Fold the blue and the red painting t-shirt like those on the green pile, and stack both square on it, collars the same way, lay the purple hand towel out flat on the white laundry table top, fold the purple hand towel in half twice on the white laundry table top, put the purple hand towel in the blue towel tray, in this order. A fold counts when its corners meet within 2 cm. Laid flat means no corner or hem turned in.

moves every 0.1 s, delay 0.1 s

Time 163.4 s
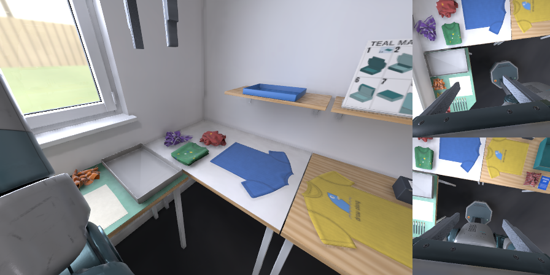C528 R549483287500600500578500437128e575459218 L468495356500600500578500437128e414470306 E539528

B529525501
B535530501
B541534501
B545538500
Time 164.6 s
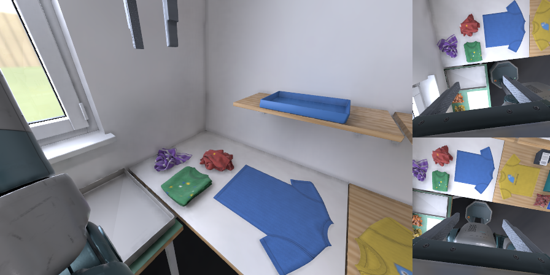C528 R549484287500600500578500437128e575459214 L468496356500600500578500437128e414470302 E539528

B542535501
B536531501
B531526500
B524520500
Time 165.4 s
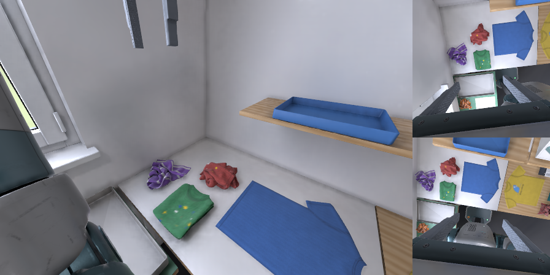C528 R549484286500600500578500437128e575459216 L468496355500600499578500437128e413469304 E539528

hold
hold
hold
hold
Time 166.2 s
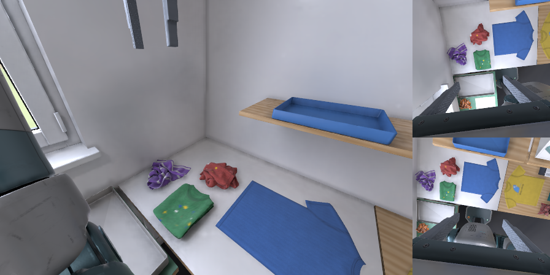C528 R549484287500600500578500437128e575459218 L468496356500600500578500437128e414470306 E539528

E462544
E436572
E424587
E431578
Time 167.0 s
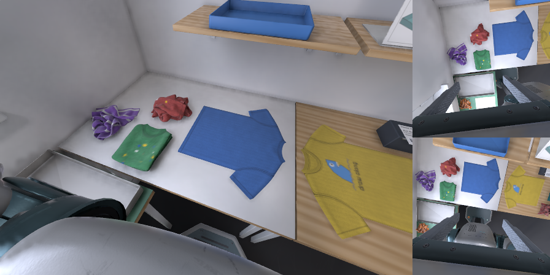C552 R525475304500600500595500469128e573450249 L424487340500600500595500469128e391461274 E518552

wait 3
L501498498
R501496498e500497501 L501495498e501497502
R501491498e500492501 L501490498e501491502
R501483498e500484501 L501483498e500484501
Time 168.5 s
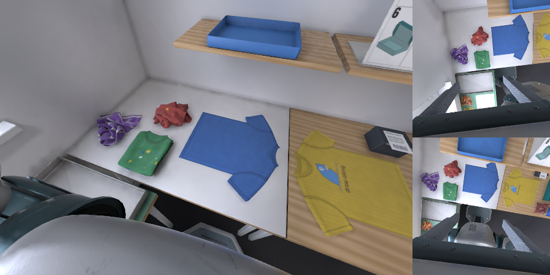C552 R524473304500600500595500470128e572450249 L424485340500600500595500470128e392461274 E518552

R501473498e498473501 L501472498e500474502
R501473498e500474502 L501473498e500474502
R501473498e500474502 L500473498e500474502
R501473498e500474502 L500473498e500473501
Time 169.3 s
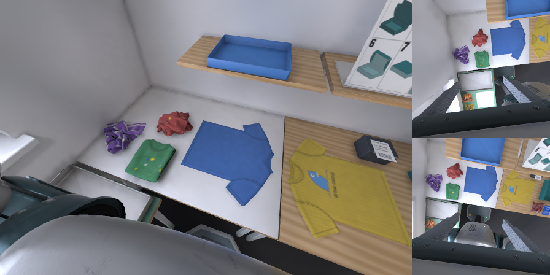C552 R524473304500600500595500470128e572450249 L424485340500600500595500470128e392461274 E518552

R501473498e498474501 L501473498e500474502
R501475498e502475504 L501475498e499474501
R501478498e506475504 L501478498e497475500
R501485498e506481503 L501484498e497481500
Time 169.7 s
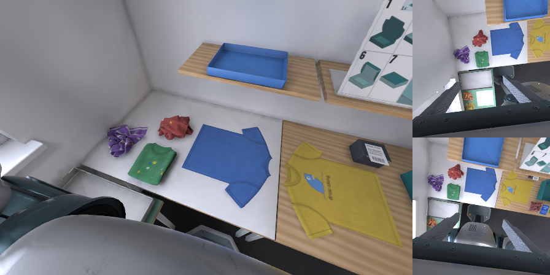C552 R524473304500600500595500470128e572450249 L424485340500600500595500470128e392461274 E518552

Re503489502
hold
R501498498
hold
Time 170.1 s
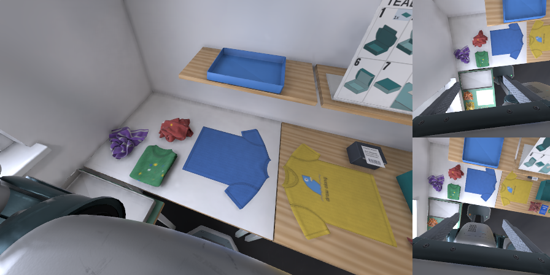C552 R524475304500600500595500469128e574450249 L424487340500600500595500470128e391461273 E518552

hold
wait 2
R501500498
R500501499499500501500
R499503501499501502500
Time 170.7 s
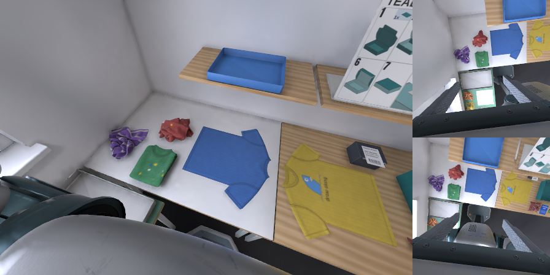C552 R524475304500600500595500470128e573450249 L424487340500600500595500470128e391461273 E518552

R498505503498501503500
R497507504498502503500
R496509504497502504500
R494511505497502505500e508506515
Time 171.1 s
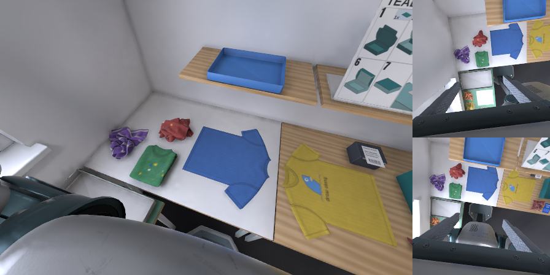C552 R523477306497600498595502468128e574450251 L424487340500600500595500470128e391461273 E518552

R493513506496503506500e510508518
R492515507495503507500e511509520
R491516508495504507500e511511521
R489518508494504508500e512512522
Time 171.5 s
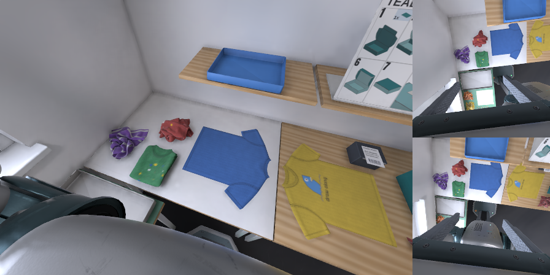C552 R521482309490599493593507465128e577453256 L424487340500600500595500470128e391461273 E518552

R488519507493505509500e513513523
R487520507492506509500e514515525
R486520507491506510500e514517526
R485521507490507510500e515519528
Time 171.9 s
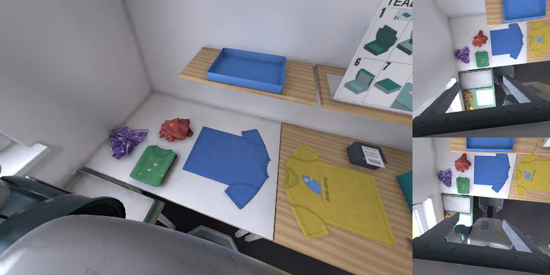C552 R516488312480597485590512458128e581457263 L424487340500600500595500470128e391461273 E518552

R485521506488508511500e517522529
R483521505487509511500e518524530
R483521504486509512500e518526530
R482520503485509512500e519529531
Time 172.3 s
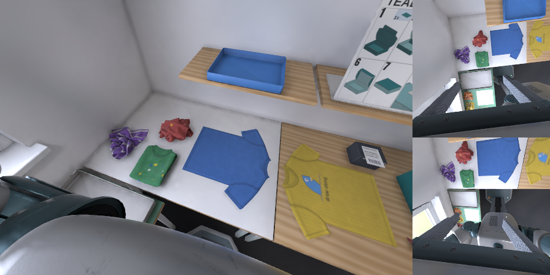C552 R510496314467591475584516448128e587463272 L424487340500600500595500470128e391461273 E518552

R482519502483510512500e520531531
R481518501482511512500e520534532
R481517501480511512500e520537531
R482516500479512512500e521540531
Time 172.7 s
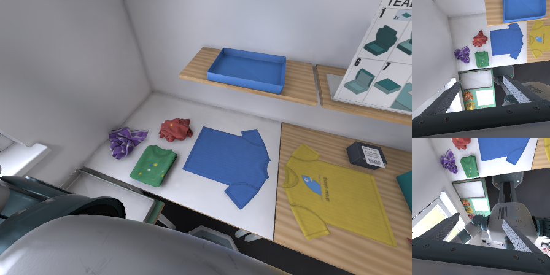C552 R504503315452579463575515436128e593473282 L424487339500600500595500470128e391461273 E518552

R484514501477513512500e522543530
R485513502475513511500e522545529
R487513503474514510500e522548528
R488513505472514509500e522551526
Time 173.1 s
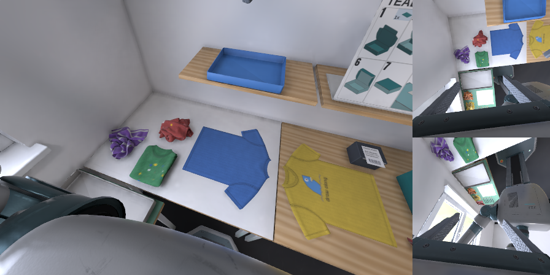C552 R498508316436561452563505423128e600486291 L423487339500600500595500470128e391461273 E518552

R491513508470515509500e523554523
R493513510469515508500e523557521
R495513512467515507500e523559518
R497513513466515507500e523561515
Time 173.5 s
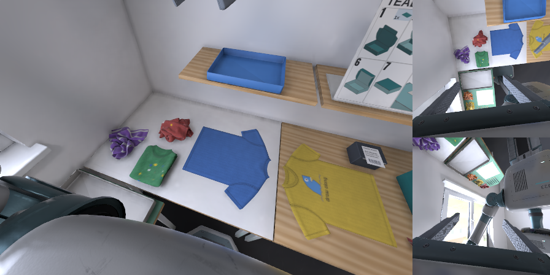C552 R494512320423536447549482415128e608503299 L423487339500600500595500470128e390461272 E518552

R498515514464515506500e522563512
R500515515462514506500e521565509
R502516516461513506500e520567506
R504517518460511506500e519568502
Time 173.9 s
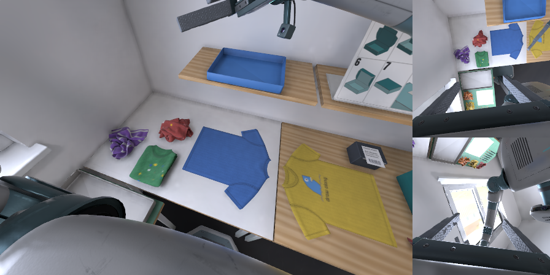C552 R493517325413509452537449423128e615523303 L423487339500600500595500470128e390461272 E518552

R506519519459510505500e517567499
R508521520457509505500e517568495
R510524520456509505500e515569491
R511527520456508505500e514569487
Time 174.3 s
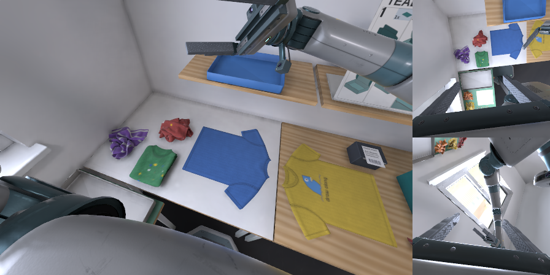C552 R495524332408484464533419451128e621545303 L423486339500600500595500470128e390461272 E518552

R513530520455506505500e514568482
R514533519454505506500e512566479
R515536519454504506500e511565475
R515540518454503507500e510563472
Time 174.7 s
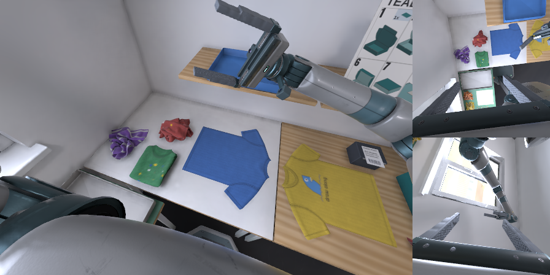C552 R499535339408465485536407496128e627568298 L423487339500600500595500470128e390461272 E518552

R516544516454503507500e508561469
R516547513453502507500e507559465
R516552511453501507500e506556462
R514562507452501507500e506552459
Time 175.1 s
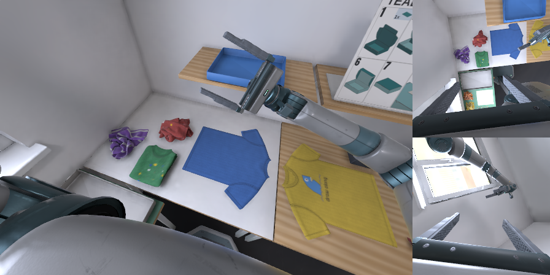C552 R504549345410457510543421543128e630588288 L423486339500600500595500470128e390461273 E518552

R511577502450501505500e507549454
R506598494446501502500e508545450
R502620482442501499500e509541445 L501499498
R500639467438502497500e511535441
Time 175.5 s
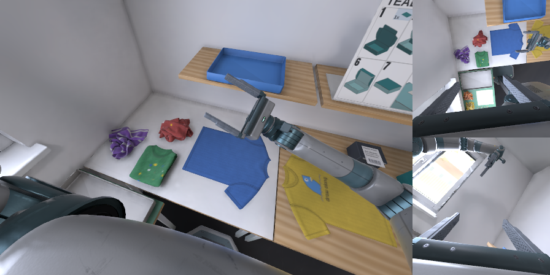C552 R507577346413466535547461579128e632605273 L423486339500600500595500470128e390461273 E518552

R499646452437503496500
R499637446438505494500e509520451
R499615451444507493500e506512468
R500589464452509492500e502504487
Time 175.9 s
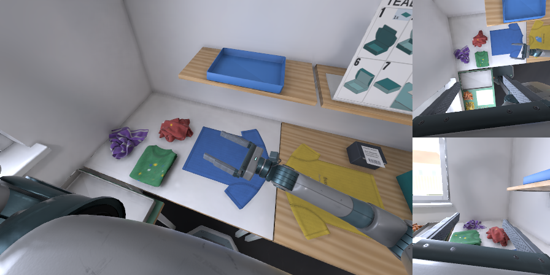C552 R507624332414503551550521584128e635617253 L423486339500600500595500470128e390461273 E518552

R501567478460510492500e499499503
R502552486465510491500e497496514
R504543490469510490500e495495520
R506537489472510489500e494495522
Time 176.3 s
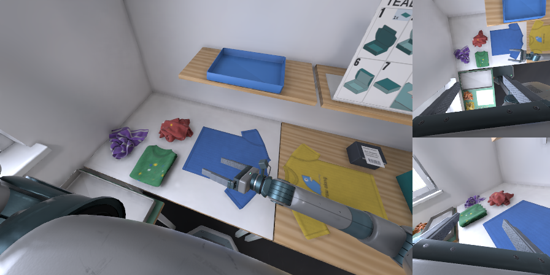C552 R507648324422535551562551560128e635619250 L424487340500600500595500470128e390461273 E518552

R509533487474511489500e494495522
R512531485475511488500e494495521
R514529483477511488500e493495520
R516527482479511487500e493495520
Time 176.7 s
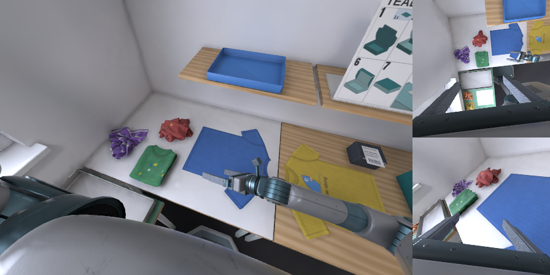C552 R510659320434559546575557534128e633618256 L423487340500600500595500470128e390461273 E518552

R518525480480511487500e493495519
R520521479482511487500e493495518
R521518479483510487500e493495517
R523515479485510487500e494495517
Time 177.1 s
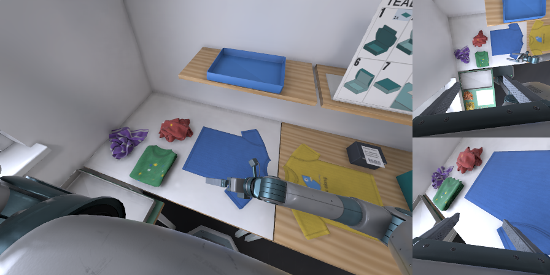C552 R516668314450578538586550511128e631617261 L423487340500600500595500470128e390461273 E518552

R524513480486510487500e494495516
R524510480488510487500e494496515
R525508481489509487500e493496514
R525506482490509487500e494496513
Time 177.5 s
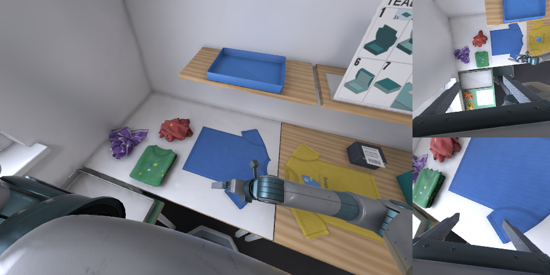C552 R524672308466589530593537494128e629615266 L423486340500600500595500470128e390461273 E518552

R524504483491508487500e494496513
R523502485493508488500e494495513
R522501485494507488500
R522500487495507489500
